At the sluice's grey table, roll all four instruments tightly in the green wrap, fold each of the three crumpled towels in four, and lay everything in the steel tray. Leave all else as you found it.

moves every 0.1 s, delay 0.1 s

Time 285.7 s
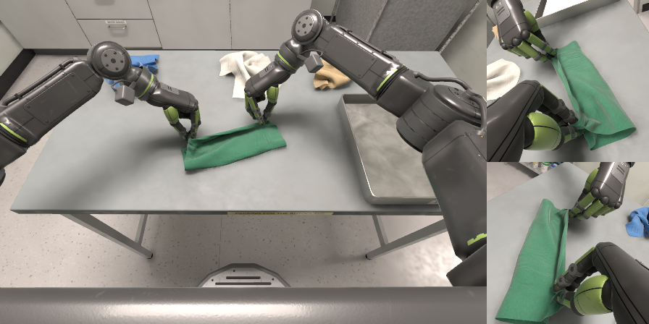C558 R514617355505597475400503491000t515539625i526547625m507549626r490543556l478542551e579570311 L468617342505597475406497466000t515458625i523446627m506452626r490457556l478458551e396577291 E500558

hold
hold
R501500499
hold
R501498499 L501498500
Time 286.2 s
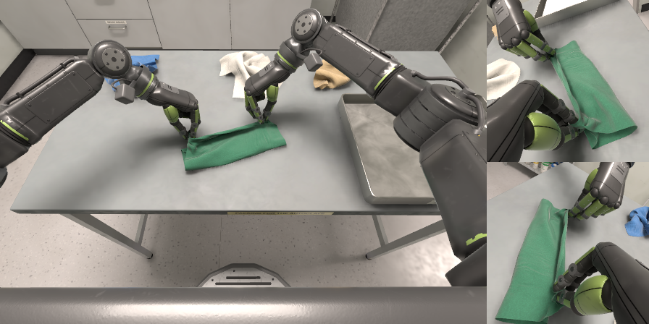C558 R514617356505597475400503491000t515539625i526547625m507549626r490543556l478542551e578569312 L468617343505597475406496467000t515458625i523446627m506452626r490457556l478458551e396577291 E500558

R501497499 L501496500
R501495499 L500494499
R500493499 L500492499
R500491500501500500500 L500490500501499500500
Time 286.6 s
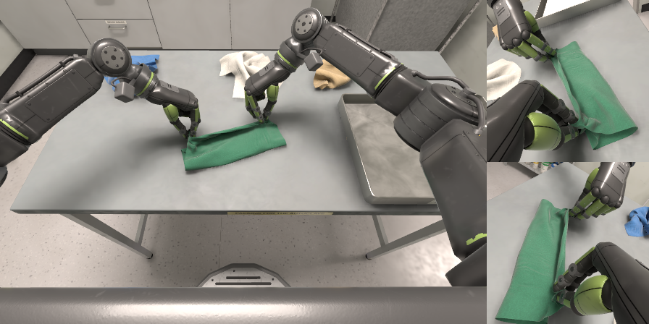C558 R514616356505597475400503491000t515539625i526547625m507549626r490543556l478542551e578569312 L468616343505597475406496467000t515458625i523446627m506452626r490457556l478458551e396577291 E500558

R500490500 L500488500
R501489499501500500500 L500488500501499501500
R501489499 L500488500
R501490500501500500500 L500488500501500500500
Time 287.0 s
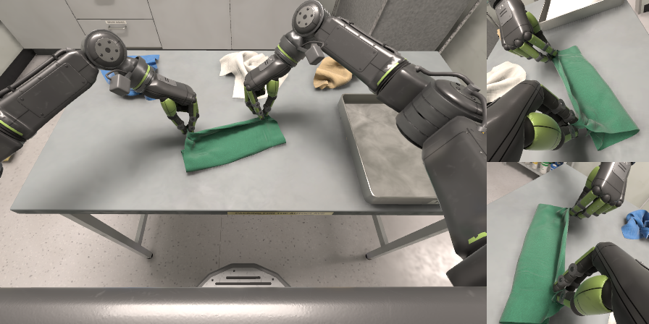C558 R514612356505597476400503491000t515539625i526547625m507549626r490543556l478542551e578568312 L468612344505597476406496465000t515458625i523446627m506453626r490457556l478458551e396575292 E500558

R500490500501500500500 L500488500502500500500i497518492
R500490499501500501500 L500488500
R501489499501500501500 L500488500501499501500
R501490500502500500500 L501488500
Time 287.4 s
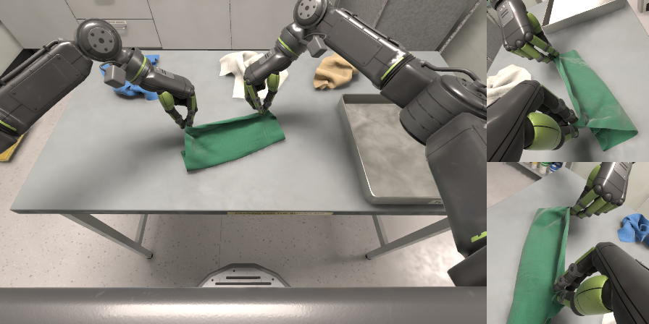C558 R514608356505597477400503491000t515539625i526547625m507549626r490543556l478542551e579566312 L468607344505597478406497465000t515457625i523446627m506452626r490457556l478458551e396573292 E500558

R500490500 L501488500501499500500
R500490500 L501489500
R500491499 L500491500501500501500
R501494499 L500493499
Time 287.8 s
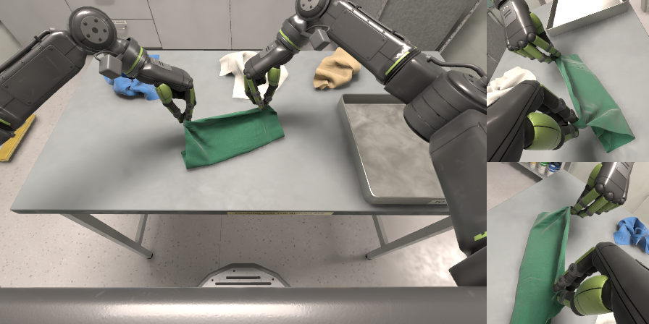C558 R513605357505598479400503491000t515539625i526547625m507549626r490543556l478542551e579564312 L468603345505598479407497463000t515457625i523446627m506453626r490457556l478458551e395571293 E500558

R501496499 L500495499
R501497499
L501498499
hold
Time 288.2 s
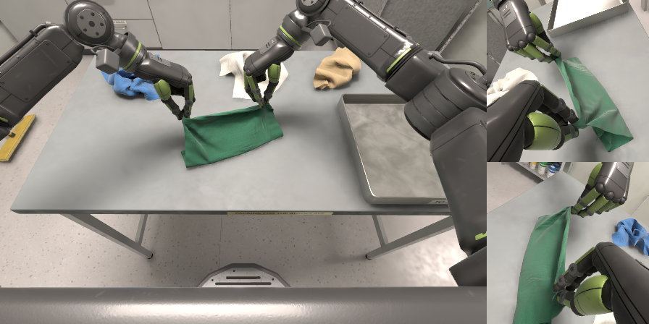C558 R513603357505598479400503491000t515539625i526547625m507549626r490543556l478542551e579563312 L467600345504598480407496464000t515457625i523446627m506453626r490457556l478458551e395570293 E500558

hold
L500499499
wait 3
L500500501
R501500499 L500501503
R501501499 L500502506
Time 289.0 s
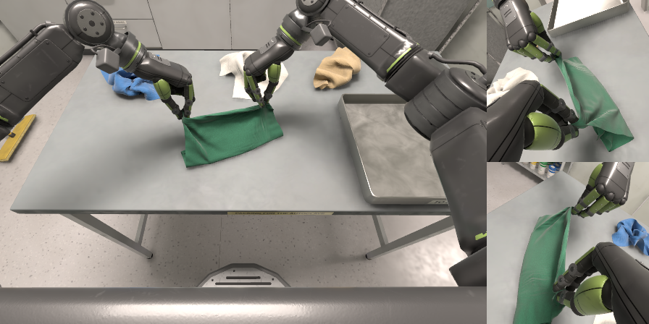C558 R513603357505598479400503491000t515539625i526547625m507549626r490543556l478542551e579563313 L467601345504598479407496464000t515457625i523446627m506452626r490457556l478458551e396570293 E500558

R501501500 L500504508
R500501500 L499505511
R500502499 L499506513
R500502499 L499506514
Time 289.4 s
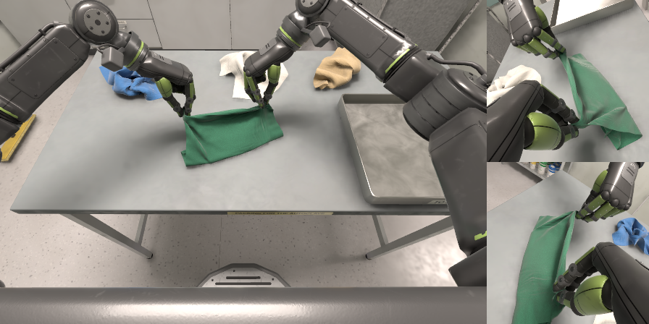C558 R513604357505598479400503491000t515539625i526547625m507549626r490543556l478542551e579564313 L467603350504598479407496464000t515457625i523446627m506453626r490457556l478458551e398571295 E500558

R501502500501500501500 L499506514
R500502500 L499506513
R500502499 L499506512501499500500
R500501498 L500504507
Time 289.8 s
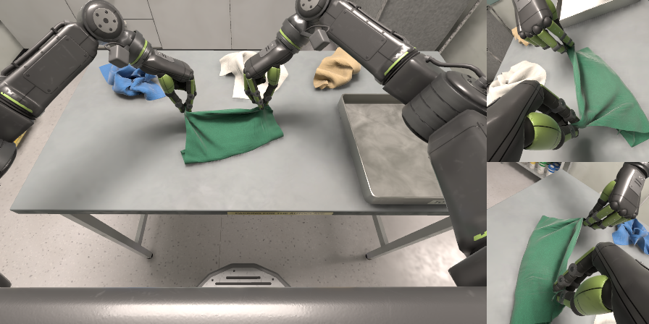C558 R513605357504598480400502491000t515539625i526547625m507549626r490543556l478542551e579565312 L466606356504598479407496464000t515457625i524446627m506453626r490457556l478458551e401572297 E500558

R500500497501500500500 L500502501501499500500
R500499495503500500500 L501499492503499501500e493498495
R501499492504500501500 L502496484504498501500e486496490
R501498488504500501500e514500496 L502494477504498501500e484498487
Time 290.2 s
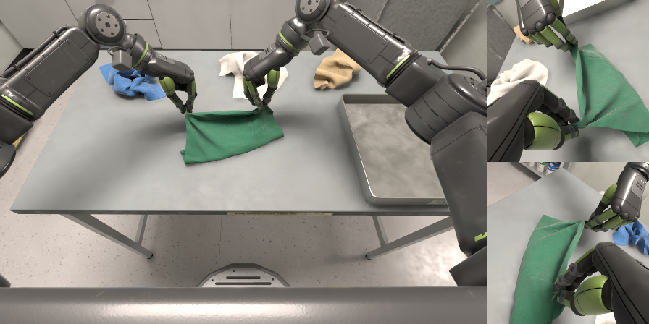C558 R513606356504598482400502491000t515539625i526547625m507549626r490543556l478542551e580565311 L466607355504598482408497462000t515457625i524446627m506453626r490457556l478458551e401572297 E500558

R501497486504500501500 L503494473504498501500
R502496482504500501500 L505494471504498501500
R504497479504500501500 L505495470504498501500
R505498477504500501500 L506497470504498501500
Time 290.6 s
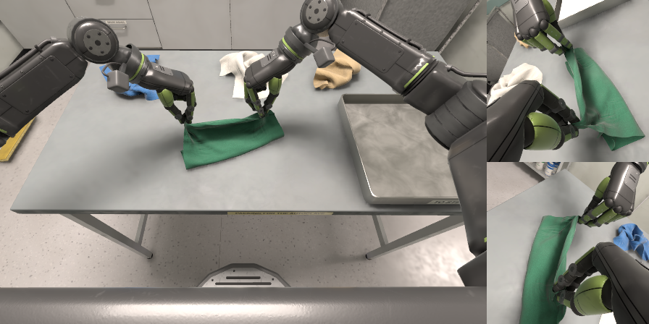C558 R513605350502599489400501492000t515539625i526547625m507549626r490543556l478542551e588566309 L468605345503599489409498459000t515457625i524446627m506453626r490457556l478458551e393572291 E500558

R505499476504500501500 L506498471504498501500
R505501475504500501500 L506501472503499501500
R505503474504500501500 L506503472503499501500
R505506474505500501500 L505506473503498501500
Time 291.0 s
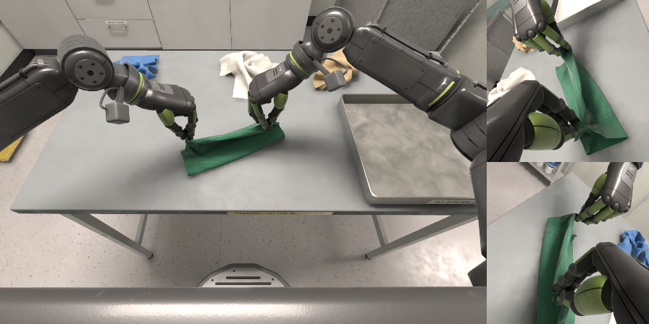C558 R515605340501600495400501492000t515539625i526547625m507549626r490543556l478542551e597568304 L470605333501600495410499457000t515457625i524446627m506453626r490457556l478458551e388571284 E500558

R505509474505500501500e520503485 L505508473503498500500
R505511474505500501500 L505510475502499500500
R504511475504500501500 L505511476502499501500
R504513478504500501500 L504513479
